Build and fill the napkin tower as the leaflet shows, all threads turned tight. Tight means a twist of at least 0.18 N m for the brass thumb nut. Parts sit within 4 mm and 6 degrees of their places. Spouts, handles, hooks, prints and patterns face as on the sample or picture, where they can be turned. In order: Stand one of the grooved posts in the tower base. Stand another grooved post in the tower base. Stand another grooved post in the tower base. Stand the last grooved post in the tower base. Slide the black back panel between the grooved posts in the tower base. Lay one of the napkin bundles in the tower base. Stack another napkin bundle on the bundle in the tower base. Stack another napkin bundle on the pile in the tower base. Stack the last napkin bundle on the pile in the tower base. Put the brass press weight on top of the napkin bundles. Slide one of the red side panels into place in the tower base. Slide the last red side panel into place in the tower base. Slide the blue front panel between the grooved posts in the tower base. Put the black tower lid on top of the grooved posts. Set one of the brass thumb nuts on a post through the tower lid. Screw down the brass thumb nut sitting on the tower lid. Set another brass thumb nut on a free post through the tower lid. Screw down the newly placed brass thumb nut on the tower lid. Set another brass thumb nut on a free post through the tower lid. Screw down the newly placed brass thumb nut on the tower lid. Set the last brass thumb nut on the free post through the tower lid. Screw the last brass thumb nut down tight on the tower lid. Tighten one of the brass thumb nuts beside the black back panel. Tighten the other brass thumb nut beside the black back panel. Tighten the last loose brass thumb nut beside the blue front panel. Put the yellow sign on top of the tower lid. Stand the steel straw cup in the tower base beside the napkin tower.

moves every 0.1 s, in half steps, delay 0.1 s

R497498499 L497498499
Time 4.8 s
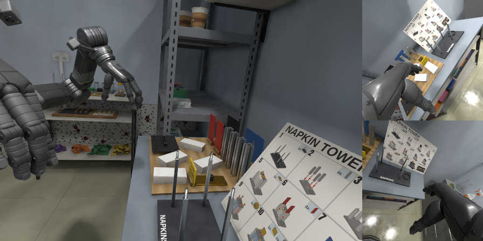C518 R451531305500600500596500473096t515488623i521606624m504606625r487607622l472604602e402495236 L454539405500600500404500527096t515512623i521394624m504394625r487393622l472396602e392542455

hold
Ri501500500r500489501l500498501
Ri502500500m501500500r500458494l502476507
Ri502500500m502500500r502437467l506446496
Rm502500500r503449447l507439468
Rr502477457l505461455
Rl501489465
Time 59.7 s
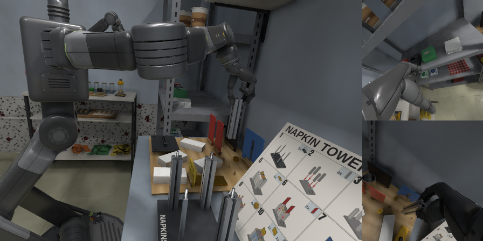C518 R554528411500600500599500516021t515527625i523564625m506563626r490543556l478542551e489497338 L420500570500600500411500454096t515512623i521394624m504394625r487393622l472396602e337499561

R479480385
R474482388500502500500
R470482390
R466484392
R460482393
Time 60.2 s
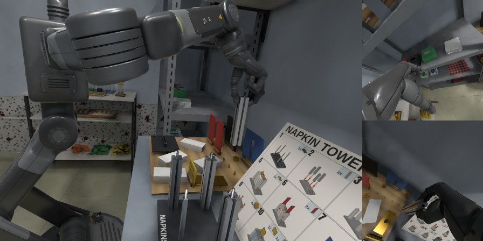C518 R548523382500600501599500516021t515527625i523564625m506563626r490543556l478542551e470498321 L420500569500600500411500454096t515512623i521394624m504394625r487393622l472396602e337499561

R455482395499502503500
R449482398e419512458
R446484400e418520460
R441484404500502500500e417520468
R436484407e416522475
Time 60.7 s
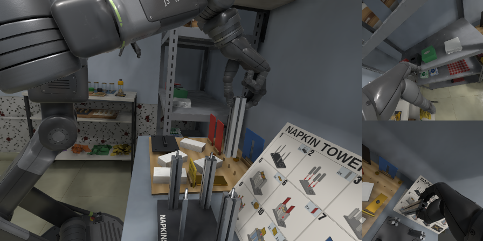C518 R537520357499600500599500515021t515527625i523564625m506563626r490543556l478542551e454501312 L420500569500600500411500453096t515512623i521394624m504394625r487393622l472396602e337499561

R432484409e416520479
R431484409e421524485
R431482416
R433484419501502502500
R443492435
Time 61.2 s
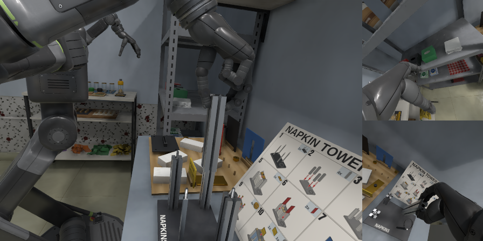C518 R517515331500600501599500514021t515527625i523564625m506563626r490543556l478542551e429507307 L420500569500600500411500453096t515512623i521394624m504394625r487393622l472396602e337499561

R461506457
R483512479
R497508495
hold
hold
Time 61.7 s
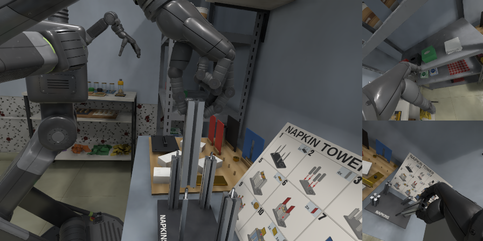C518 R510517323499600501599501513021t515527625i523564625m506563625r490543556l478542551e422509307 L420500569500600500411500453096t515512623i521394624m504394625r487393622l472396602e337499561

hold
hold
hold
R502496504
R503496505
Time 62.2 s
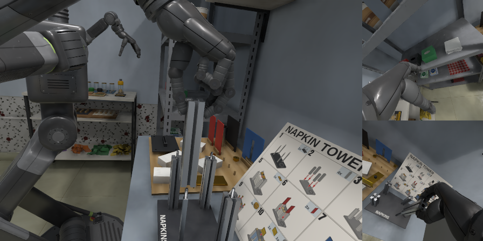C518 R510517323499600501599501513021t515527625i523564625m506563625r490543556l478542551e422509307 L420500569500600500411500454096t515512623i521394624m504394625r487393622l472396602e337499561

hold
Rt500515496i500495499
hold
hold
hold
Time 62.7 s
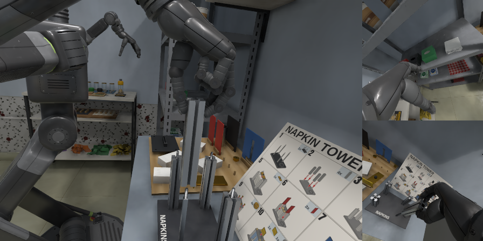C518 R510517323499600501599501513021t515527625i524564625m506563626r490543556l478542551e423509307 L420500569500600500411500453096t515512623i521394624m504394625r487393622l472396602e337499561

hold
hold
R504508498500498500500
R504516496498496501500e501510502
R504522498
R503522501
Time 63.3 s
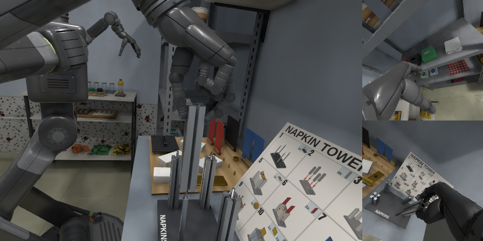C518 R510520323499600501599501515021t515527625i524564625m506563626r490543556l478542551e422510307 L420500569500600500411500454096t515512623i521394624m504394625r487393622l472396602e337498561

R501524502
R501522502
R501524502
R501528502
R501542502
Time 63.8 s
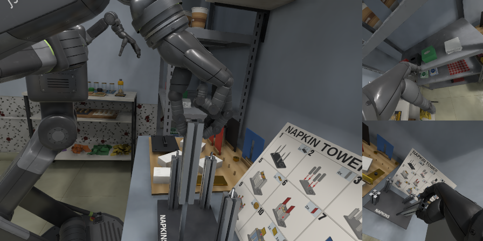C518 R510526322499600500599501515021t515527625i524564625m506563626r490543556l478542551e420511307 L420500569500600500411500454096t515512623i521394624m504394625r487393622l472396602e337499561

R501554502
R503562501e478520504
R503566501
R502566504
R501566502
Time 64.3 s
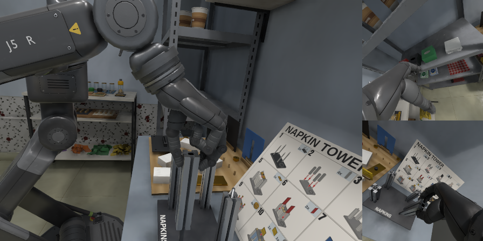C518 R510543323499600500599501515021t515527625i524564625m506563626r490543556l478542551e414515308 L420500569500600500411500453096t515512623i521394624m504394625r487393622l472396602e337499561

R501566502
R501564502e489516505
R501554502e489518505
R501542502e491514504
R501528502e497510504
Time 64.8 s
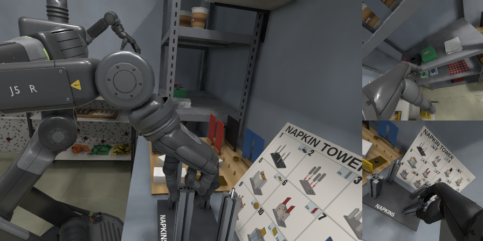C518 R510557323499600501599501515021t515527625i524564625m506563626r490543556l478542551e411518309 L420500569500600500411500453096t515512623i521394624m504394625r487393622l472396602e337499561

R501518502e496506502
R503508501
hold
R501498502
hold
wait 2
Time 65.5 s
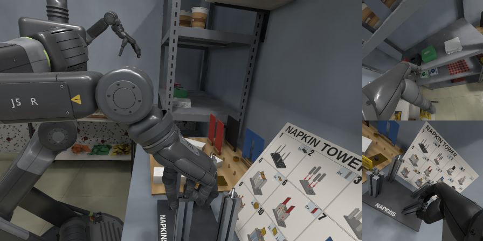C518 R510561323499600500599501515021t515527625i524564625m506563626r490543556l478542551e411519309 L420500569500600500411500453096t515512623i521394624m504394625r487393622l472396602e337499561

Rt500508498i500497499m500495498
R503496501t500499500i500499500m500499500
Ri500501500m500501500
R501492502t500499500i500502500m500502500
R501478502t500499500i500503500m500502500
R501460502t500502500i500499500m500499500
R502438504t500504500r500497510l501497509
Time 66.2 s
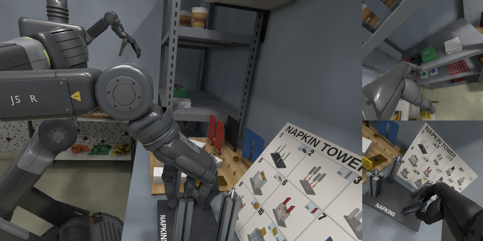C518 R510558322499600500599501515026t515525625i524566625m506566626r490543556l478542551e411518309 L420500569500600500411500454096t515512623i521394624m504394625r487393622l472396602e337499561

R505428511t501508498i499497499m500496498l501497508e513488496
R519442542t500503500i500499500m500500499r500499505l500499504
R533466575502500499500r500500502l500500502
R542490598
R545500605501498497500e563488496
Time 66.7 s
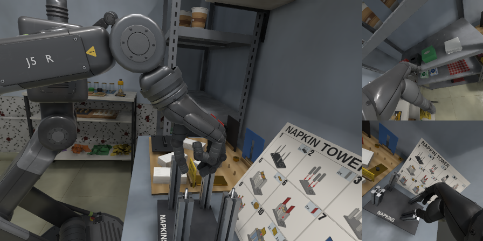C518 R514545333499600501599500515019t515530625i524564625m506564625r490540565l478539559e420514307 L420500569500600500411500454096t515512623i521394624m504394625r487393622l472396602e337499561

R545504605r500500501e571488498
R544502603e576480500
R543502604499500498500e586476507
R543502604500500496500e589476514
R543502606
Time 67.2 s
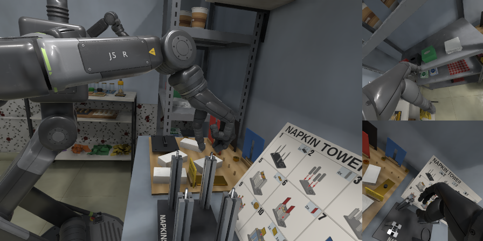C518 R525546360501600501599499516019t515530625i524564626m506564625r490540566l479539560e441508308 L420500569500600500411500453096t515512623i521394624m504394625r487393622l472396602e337499561

R543504606
R543504606501500497500
R544504603
R543502601501498497500
R544502603
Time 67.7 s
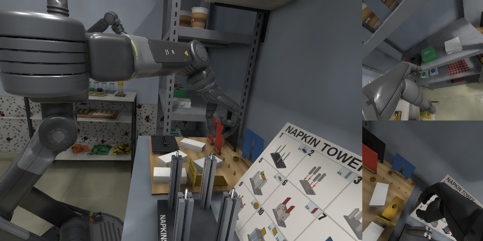C518 R536547386503600501599497516019t515530625i524564626m506564625r490540566l479539560e467500319 L420500569500600500411500453096t515512623i521394624m504394625r487393622l472396602e337499561

R543502604501500497500e590470574
R543504604
R543502601500500496500
R543504604
R543502604501498497500
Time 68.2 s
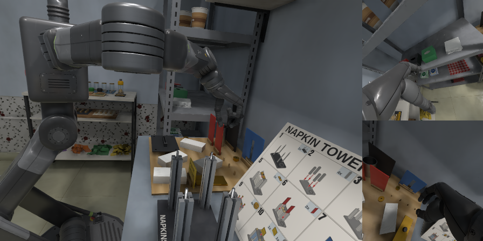C518 R547548413505600501599495516019t515530625i524564626m506564625r490540566l479539560e489494339 L420500570500600500411500454096t515512623i521394624m504394625r487393622l472396602e337499561

R542502602501498497500e557488592
R543502601e551484598
R543502601501500497500
R542500602500500496500
R541502600
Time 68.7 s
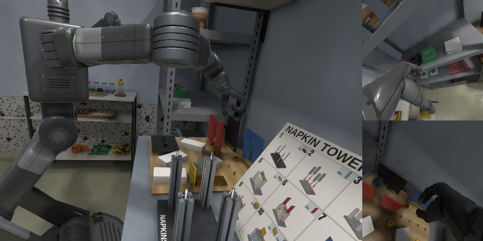C518 R558549437506600501598494517019t515530625i524564626m506564625r490540566l479539560e500492360 L420500570500600500411500453096t515512623i521394624m504394625r487393622l472396602e337499561

R542502602
R543502599503500496500
R541502596e508510606
R535504585500498496500e501510600
R522516554e497514566
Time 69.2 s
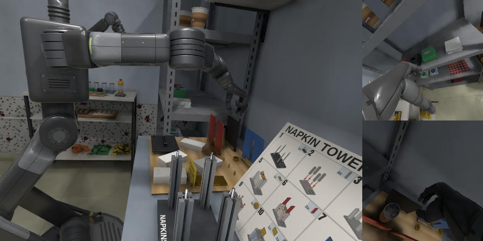C518 R569551466508600502598492517019t515530625i524564626m506564625r490540566l479539560e505495393 L421500570500600500411500453096t515512623i521394624m504394625r487393622l472396602e337499561

R512524523e497514535
R504522498
hold
hold
hold
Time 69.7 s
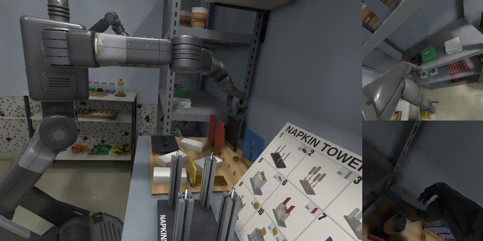C518 R571554472509600501598491518019t515530625i524564626m506564625r490540566l479539560e505497397 L421500570500600500411500454096t515512623i521394624m504394625r487393622l472396602e337499561

hold
hold
hold
R499498494
R498498492
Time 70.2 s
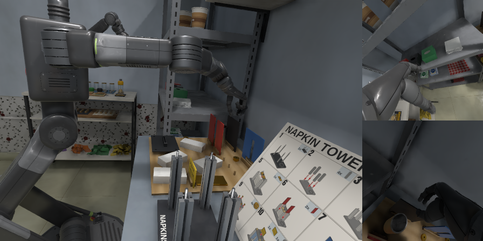C518 R571554472509600501598490518019t515530625i524564626m506564625r490540566l479539560e505497397 L420500570500600500411500453096t515512623i521394624m504394625r487393622l472396602e337499561

hold
hold
hold
R496508497502500499500
R494520496
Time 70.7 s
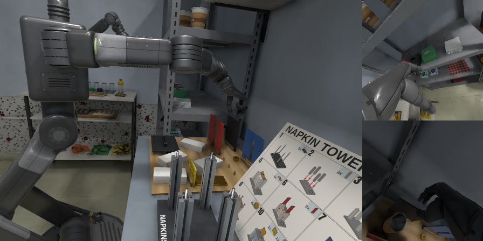C518 R571555471510600502598490518019t515530625i524564626m506564625r490540566l479539560e505497396 L420500570500600500411500454096t515512623i521394624m504394625r487393622l472396602e337499561

R493530495
R496532496t500504500i500497500m500498501
R500526496t500506500i500495500m500496501
R501518497t500506500i500494500m500495500
R499508498t500506500i500494500m500494500
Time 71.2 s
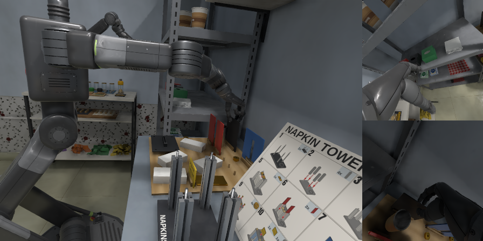C518 R571562471510600502598490518010t515535625i524559626m506561626r490540566l479539560e505501396 L421500570500600500411500454096t515512623i521394624m504394625r487393622l472396602e337499561

Rt500506500i500494500m500494500
Rt500506500i500494500m500495500
Rt500505499i500494499m500494499
Ri499497499m500498499
Rt501509497i498496498m500498498r500500499l500500499
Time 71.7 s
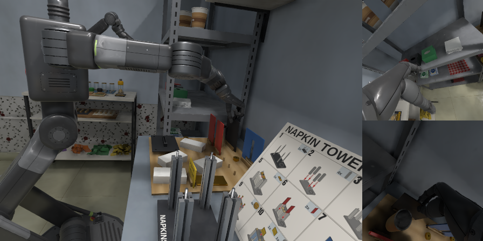C518 R570563471510599502598490518000t515539625i525554626m506554626r490540566l479539560e505501396 L420500570500600500411500454096t515512623i521394624m504394625r487393622l472396602e337499561

Rt501514495i498495498m500497498r500500497l501500497
Rt501514495m500495498
Ri499493497r500500497l501501497
R499488498m499494497r500500497l501501497
R499470498
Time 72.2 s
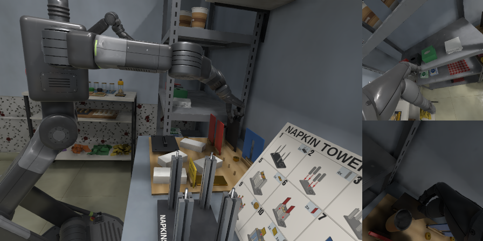C518 R570562471510600502598490518000t515541625i524554626m506555625r490540562l479540556e505501396 L421500570500600500411500454096t515512623i521394624m504394625r487393622l472396602e337499561

R499448498r500500497l500500498
R498432496e500462496
R498416496r500501497l500500498
R500398496
R494392483498500501500
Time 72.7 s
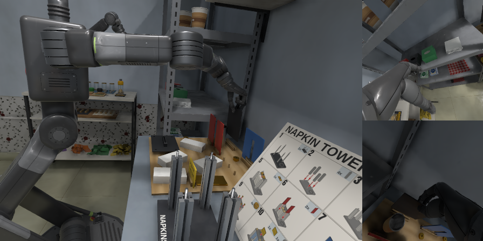C518 R570544471510599502598490518000t515540625i524554625m506555625r490541558l479540553e505492395 L420500570500600500411500453096t515512623i521394624m504394625r487393622l472396602e337499561

R488394461r499501498l500501499
R478416433498502501500e492452435
R471444410
R465468394498502501500r500502499l500501499
R463476389
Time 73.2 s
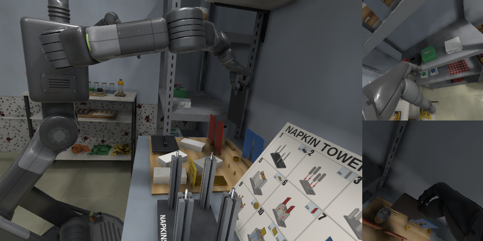C518 R565526454510599501598490517000t515540625i524554625m506555625r490542556l478541551e503483376 L420500570500600500411500453096t515512623i521394624m504394625r487393622l472396602e337499561

R463480389499500503500
R464482391497502504500
R464482391e461500403
R464480391
R463480389498500501500
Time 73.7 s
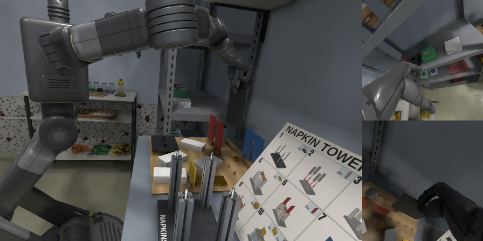C518 R555521426509600499598491516000t515540625i524554625m506555625r490543556l478542551e494483350 L420500570500600500411500453096t515512623i521394624m504394625r487393622l472396602e337499561

R464480391
R465482393496502502500
R464482391
R465480393
R465482393499502503500
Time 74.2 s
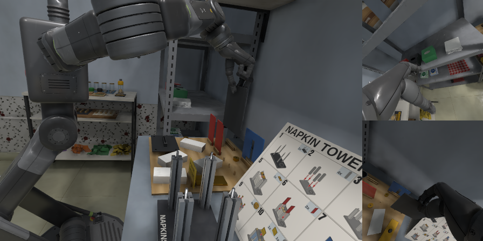C518 R546517397509600498598492515000t515540625i524554625m506555625r490543556l478542551e479491328 L420500570500600500411500454096t515512623i521394624m504394625r487393622l472396602e337499561

R465482393497502504500
R465482394
R465480394
R465480394498502501500
R465480393496502502500
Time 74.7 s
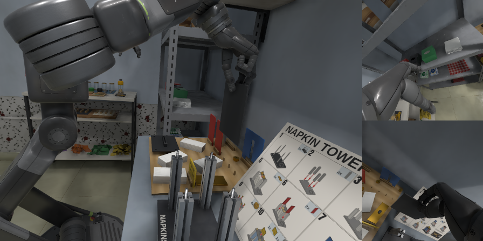C518 R536512369508600497599493514000t515540625i524554625m506555625r490543556l478542551e462501315 L420500569500600500411500454096t515512623i521394624m504394625r487393622l472396602e337499561

R465480394
R469494402e452544484
R473512415498502501500
R482530442
R493540472
